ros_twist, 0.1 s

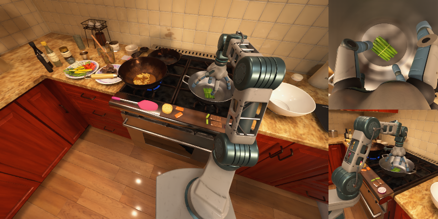R 606 -140 1009, 0 0 -100, 100 -10 0, 83, tips 0 -49 158, 107 0 150, 0 53 158, -103 0 152. Base. Camera 16 160 1530, 63 -2 -78, -3 -100 0

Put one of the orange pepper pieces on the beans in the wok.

twist: {linear: {x: -0.072, y: 0.106, z: 0.188}, angular: {x: 0.00, y: -0.03, z: 0.33}}
gripper: {position: 0.063}
thumb: {thumb_x: 0.000, thumb_y: 0.062, thumb_z: 0.000}
index: {index_x: 0.000, index_y: 0.000, index_z: 0.000}
middle: {middle_x: 0.000, middle_y: -0.055, middle_z: 0.000}
ring: {ring_x: 0.000, ring_y: 0.000, ring_z: 0.000}
cmd_vel: {linear: {x: 0.000, y: 0.000}, angular: {z: 0.00}}
